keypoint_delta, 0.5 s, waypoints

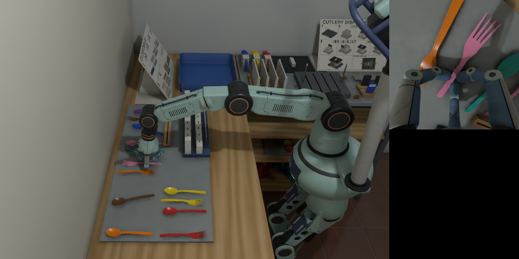R -183 1116 1079, -9 99 -5, -2 5 100, 12, tips 0 -15 132, 11 7 130, -11 7 130. Base. Camera 1973, 1 65 76, 100 -2 0

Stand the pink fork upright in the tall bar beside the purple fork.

R533500518500500504501499495t500502500i500499501m500499501 B500500500
